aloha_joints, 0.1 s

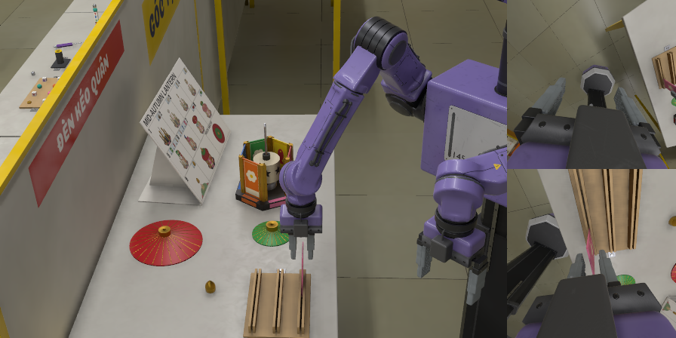R joints 142 -11 -6 113 34 -37 -52, 460 -248 118, 0 0 -100, 67 -74 0, 29. L joints 145 25 38 90 -14 -90 62, 528 181 327, 0 0 -100, 0 -100 0, 94. Torso joints 814. Base. Camera 1454 718 1239, -56 -63 -54, -73 69 -5
[2.522, 0.441, 0.660, 1.568, -0.241, -1.579, 1.075, 1.00, 2.483, -0.196, -0.110, 1.974, 0.594, -0.649, -0.902, 0.31, 0.814, 0.000, 0.000, 0.000]

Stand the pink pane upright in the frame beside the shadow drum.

[2.521, 0.440, 0.661, 1.566, -0.240, -1.579, 1.075, 1.00, 2.482, -0.196, -0.110, 1.973, 0.594, -0.649, -0.902, 0.31, 0.814, 0.000, 0.000, 0.000]
